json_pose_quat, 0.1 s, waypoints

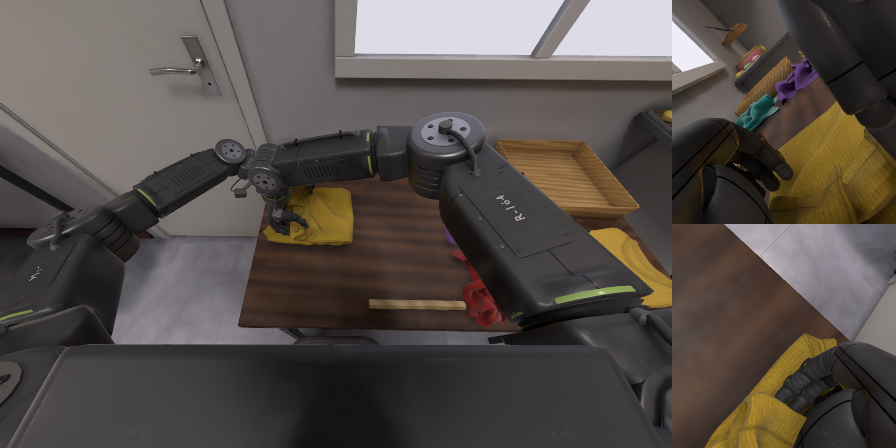R 422 105 808, -2 -57 -82, 4 82 -57, 46, tips 12 10 105, 18 68 105, 4 68 105, -11 68 102, -23 70 92. L 539 103 808, 2 -37 -93, -5 93 -37, 47, tips 13 -9 104, 18 -68 105, 3 -69 105, -10 -68 102, -23 -70 92. Base. Head 0 58. Camera 123 2 1310, 53 0 -85, 0 -100 0
{"right": {"position": [0.422, 0.105, 0.808], "rotation": [0.005, -0.024, -0.953, 0.301], "gripper": 0.046, "thumb": [0.012, 0.010, 0.105], "index": [0.018, 0.068, 0.105], "middle": [0.004, 0.068, 0.105], "ring": [-0.011, 0.068, 0.102], "little": [-0.023, 0.070, 0.092]}, "left": {"position": [0.539, 0.103, 0.808], "rotation": [0.007, -0.028, 0.981, -0.189], "gripper": 0.047, "thumb": [0.013, -0.009, 0.104], "index": [0.018, -0.068, 0.105], "middle": [0.003, -0.069, 0.105], "ring": [-0.010, -0.068, 0.102], "little": [-0.023, -0.070, 0.092]}, "base": [0.000, 0.000, 0.000], "head": [0.002, 1.011]}

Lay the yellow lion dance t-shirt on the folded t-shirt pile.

{"right": {"position": [0.422, 0.109, 0.823], "rotation": [0.007, -0.023, -0.970, 0.241], "thumb": [0.012, 0.009, 0.105], "index": [0.018, 0.069, 0.105], "ring": [-0.011, 0.069, 0.102], "little": [-0.024, 0.071, 0.091]}, "left": {"position": [0.540, 0.110, 0.822], "rotation": [0.001, -0.029, 0.991, -0.131], "thumb": [0.013, -0.009, 0.105], "index": [0.017, -0.069, 0.105], "middle": [0.004, -0.068, 0.105]}, "head": [0.003, 1.010]}
